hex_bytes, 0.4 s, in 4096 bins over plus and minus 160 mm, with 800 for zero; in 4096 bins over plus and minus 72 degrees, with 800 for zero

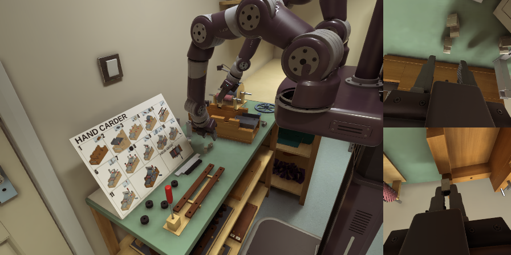R 122 429 1078, -45 86 25, -48 1 -88, 13. L 47 520 849, 25 87 43, -86 -1 52, 42. Base. Camera 581, -3 48 87, 100 7 0

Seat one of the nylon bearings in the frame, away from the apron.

8068038287FF80D812FF77FB7FB7FF8097F87FB8D0800800800
